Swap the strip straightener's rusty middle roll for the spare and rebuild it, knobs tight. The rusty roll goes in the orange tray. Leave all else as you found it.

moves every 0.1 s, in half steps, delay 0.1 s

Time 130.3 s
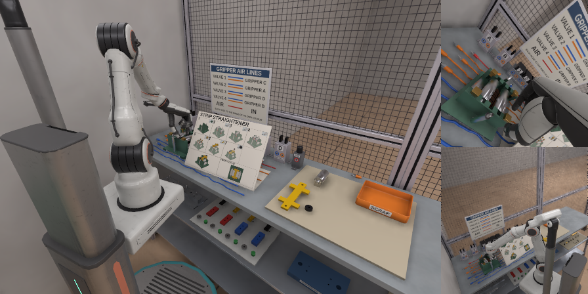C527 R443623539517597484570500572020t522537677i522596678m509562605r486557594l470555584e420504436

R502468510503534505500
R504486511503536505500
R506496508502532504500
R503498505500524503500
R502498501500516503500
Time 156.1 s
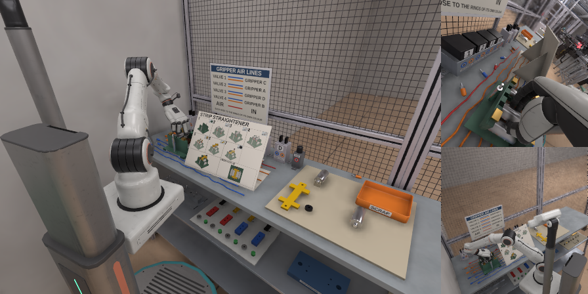C527 R435638563492600506575510435031t521542676i534594678m509594678r486557586l470557578e417531481

R503460497r499501496l500501497
R503434497
R503416497r499501497l500501497
R503416484
R503424460500498500500r500502498
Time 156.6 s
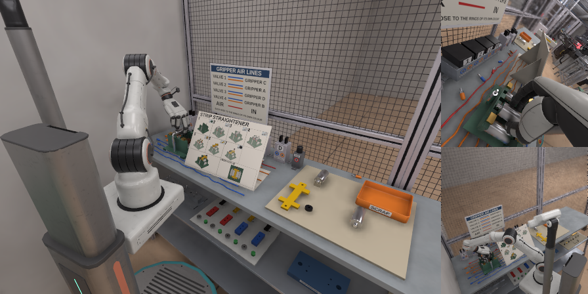C527 R435626562492599507575510435031t521543676i533594678m509595678r486558581l470559574e418528478

R505436433
R508446412500498500500
R516456400498498499500
R521460396498498499500
R530466399497498500500
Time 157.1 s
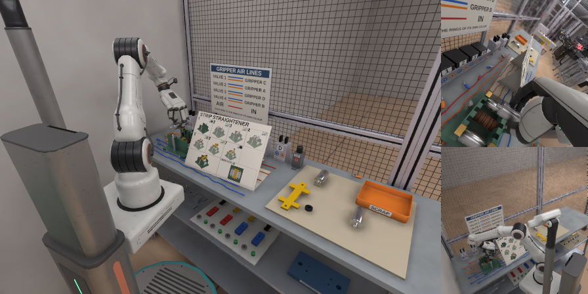C527 R437611544492599508577511437031t521543676i533594678m509595678r486560580l469559572e419512458

R537470400497498500500
R544476400
R551480401496498499500
R559486408
R565492413
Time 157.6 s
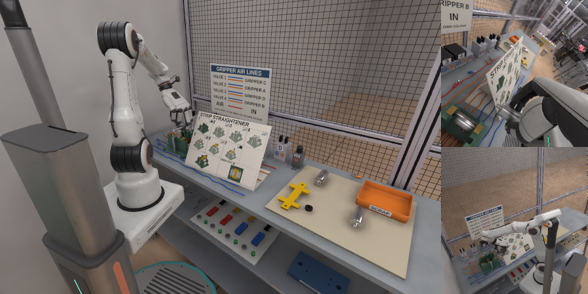C527 R447605517491599508578512439031t521543676i533594678m509595678r486560580l469559572e422503432

R572498417
R577504424
R581508428
R583510432
R586512434
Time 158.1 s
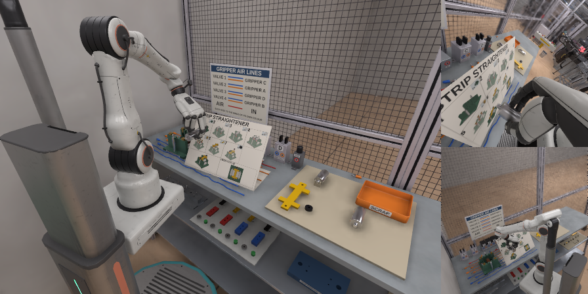C527 R467607496491599507578512439031t521543676i533594678m509595678r486560580l469559572e422501414

R586514437
R586516437498500496500
R585516436
R585516436
R585516436
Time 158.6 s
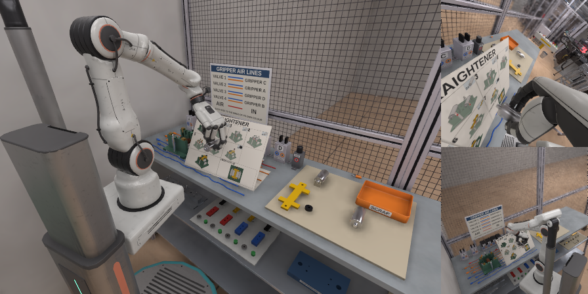C527 R490612478490599507578512439031t521543676i533594678m509595678r486560580l469559572e419501409

R583516435
R583518435
R585518433
R585516433
R582516433
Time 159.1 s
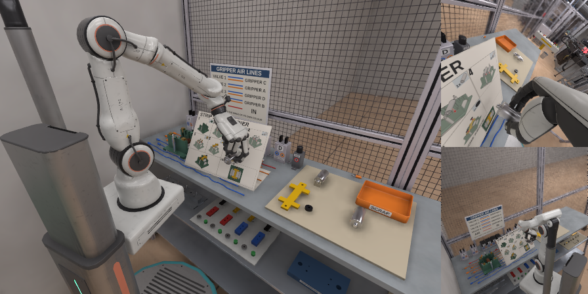C527 R513618460490599507578512439031t521543676i533594678m509595678r486560580l469559572e421501413

R580518432
R582518433
R583518435
R585518439
R588518441t504544481r499501499
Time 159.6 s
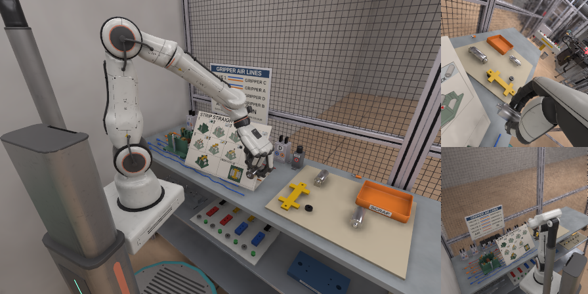C527 R535625442491599507578512439031t521543676i533594678m509595678r486560580l469559572e432502419

R591518447
R593516451500502497500
R596516454
R598514458498500496500
R598514463
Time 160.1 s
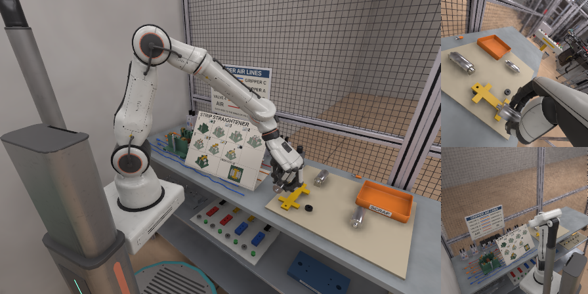C527 R560631428490599507578512439031t520543676i533594678m509595678r485561579l469559572e453507421

R603512467
R603512470
R605512474
R605512477
R604512481
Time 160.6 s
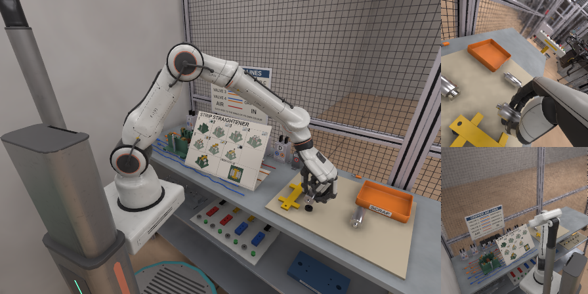C527 R588636419490599507578512439031t520543676i533594678m509595678r485561579l469559572e475519420

R587522485
R555540492
R524546497
R507540501
R502524501
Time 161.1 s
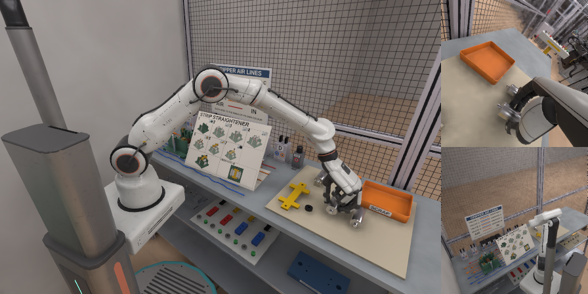C527 R606646416490599507578512439031t520543676i533594678m509595678r485561579l469559572e490533420

hold
R497500500
hold
hold
R497504500t502524493i499487497m500488496
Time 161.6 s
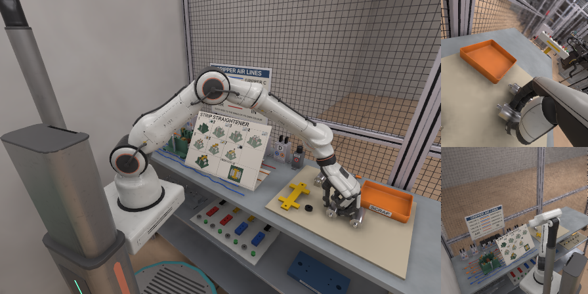C527 R607649416492599506578510439031t520542676i533594678m509594678r485561579l469559572e491534420

Rt500501500i500499500m500499500
Rt500499500i500501500m500501500
Rt500499500i499502500m500502500
Rt500499500i500503500m500502500
Rt500499499i500504500m500503500
Rt501491499i500510500m500508500r500500504l501498504
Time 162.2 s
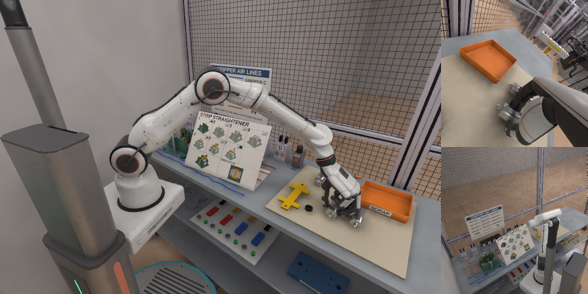C527 R607650416492599506578510439036t520539677i533595678m509597678r485561579l469559572e491534420

Rt501491500i500511500m500506500r500498505l500498504
Rt501494500i500511500m500504500r500497510l501497508
Ri501507500l501498506
Rm500501500r500500505l501500505
Ri501503500r500500503l501500502
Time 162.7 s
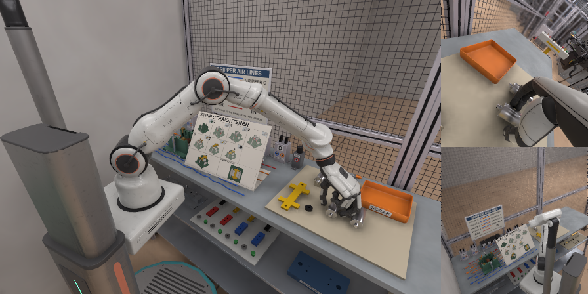C527 R607650416492600506578510439051t521531676i533605678m509602678r486558589l469556580e491534421

Ri500501501r500500503l501500503
Rl500500502
Ri500500501r500500502l500500502
Ri500500501m500502501
Ri500499501r500499501
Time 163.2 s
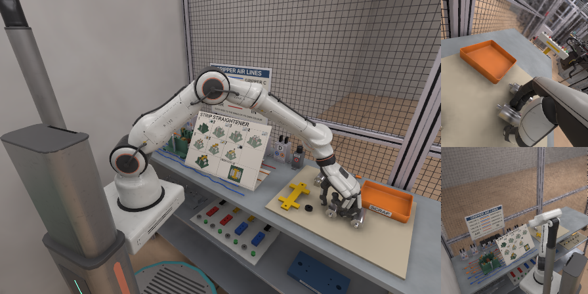C527 R607649416493600506578510439051t521531676i534606678m509602678r486558593l469556584e491534420

R496494499i500499500
R494466500m500501500
R486436504i500498499m500499499
R463422515499502502500i500497500
R435430529m500498500
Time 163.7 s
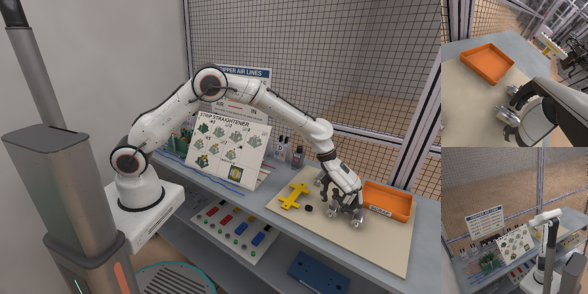C527 R606642416492600506578510439051t521531676i534604678m509603678r486557594l469556584e488531420

R418448540497500500500
R408464545
R404472549497500503500
R404474552496500505500
R403476554
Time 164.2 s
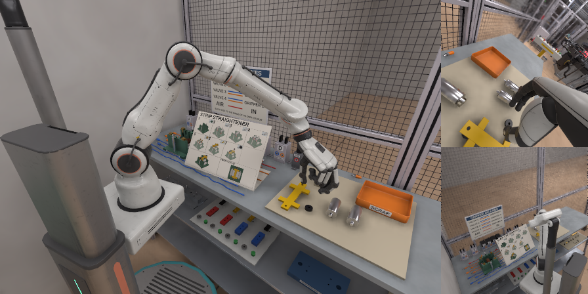C527 R585629427494600504578508438049t521531676i534601678m509602678r486557594l469556584e469515423

R406478553499500504500
R406478556499500504500
R408480560496500505500
R409482562
R409484562499500504500
